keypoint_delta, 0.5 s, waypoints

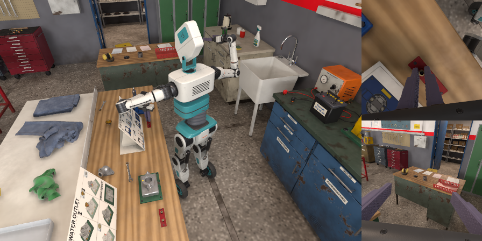R 245 671 2061, -66 19 72, 75 6 66, 128. L -317 1208 1532, 0 100 0, 95 0 -31, 12. Base. Camera 1235, -1 62 78, 100 2 0

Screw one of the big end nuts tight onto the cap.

L498474506489499505512499496 B500500500
